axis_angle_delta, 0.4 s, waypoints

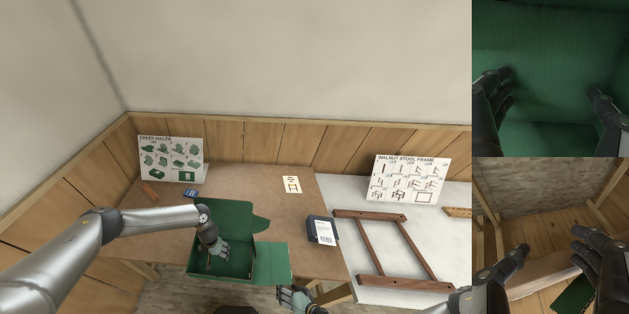R 275 -221 757, 56 30 -77, -11 95 29, 55, tips 0 -37 145, 23 36 147, 0 35 147, -23 36 147. L 399 102 799, 0 -1 -100, 10 99 -1, 100, tips 0 60 145, 23 -58 147, 0 -58 147, -23 -59 147. Base. Head 0 43. Camera 134 -1 1661, 73 0 -68, 0 -100 0

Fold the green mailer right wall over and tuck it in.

right position: 0.4 1.7 5.3; rotation: 0.17 0.99 0.02 1.3; gripper: 5.4; thumb: 0.0 0.0 0.0; index: 0.0 0.0 0.0; middle: 0.0 0.0 0.0; ring: 0.0 -0.1 0.1
left position: -0.1 0.1 -0.9; rotation: 0.97 -0.21 -0.11 0.4; gripper: 8.5; thumb: 0.0 -0.5 0.1; index: 0.0 0.3 0.1; ring: 0.0 0.1 0.0
base: 0.0 0.0 0.0
